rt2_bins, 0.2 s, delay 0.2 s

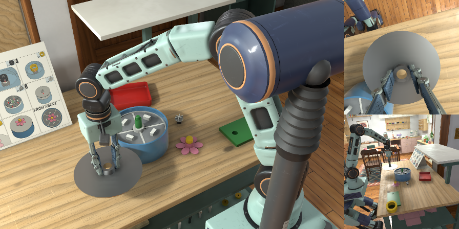R 373 307 115, -1 0 -100, 0 100 0, 38. Camera -370 543 932, 65 -40 -64, -53 -85 -1

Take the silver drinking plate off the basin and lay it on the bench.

0 128 128 109 127 128 128 202
